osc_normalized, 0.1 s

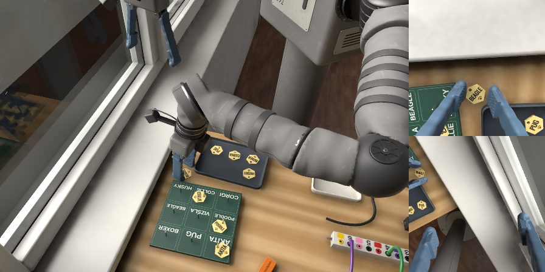R 491 0 1087, 0 0 -100, 54 -84 0, 124. L 498 207 868, 10 -12 -99, -78 -62 -1, 34. Camera 642 687 1532, -26 -62 -74, -92 39 0

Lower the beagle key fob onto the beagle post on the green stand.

[0.000, 0.000, 0.000, 0.000, 0.000, 0.000, -1.00, 0.001, 0.001, 0.003, 0.000, 0.000, 0.000, 0.45]
